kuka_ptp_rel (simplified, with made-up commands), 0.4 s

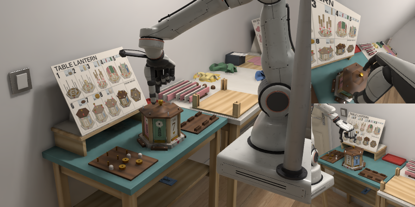R joints -24 1 118 -66 78 84, 532 55 229, 1 -4 -100, 47 -88 4, 60, tips 21 10 177, 22 121 178, 8 62 105, -14 57 93, -30 55 84. Torso joints 530. Base. Camera -338 1160 720, 58 -73 -35, -79 -61 -3

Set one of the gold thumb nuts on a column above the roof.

PTP_REL {A1 -6.52, A2 4.04, A3 -2.64, A4 0.85, A5 6.41, A6 6.37}
GRIP(34.3)
SET_thumb({thumb_x 0.0, thumb_y 11.9, thumb_z -0.1})
SET_index({index_x 0.0, index_y -15.1, index_z 0.1})
